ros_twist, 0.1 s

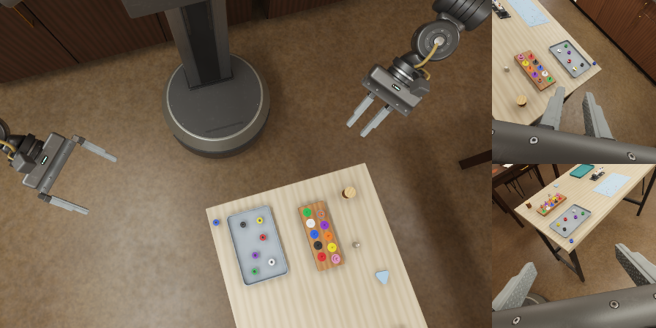R 521 -320 287, 52 62 -58, 77 -63 2, 110. L 557 249 295, 43 -67 -61, -77 -62 14, 26. Camera 720 -56 977, -22 7 -97, 28 96 0

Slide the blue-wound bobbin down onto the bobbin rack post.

right_twist: {linear: {x: 0.000, y: 0.000, z: 0.000}, angular: {x: 0.00, y: 0.00, z: 0.00}}
right_gripper: {position: 0.110}
left_twist: {linear: {x: 0.047, y: -0.205, z: -0.078}, angular: {x: 0.06, y: 0.01, z: 0.08}}
left_gripper: {position: 0.026}
